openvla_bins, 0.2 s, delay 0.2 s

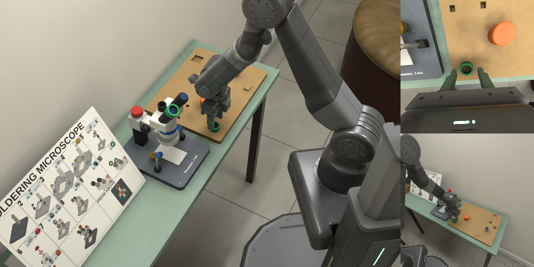R 49 -42 1593, 0 64 77, 49 -67 56, 50. Base. Camera 1236, -1 -64 -77

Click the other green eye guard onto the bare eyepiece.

128 130 129 128 130 127 115 128 128 128
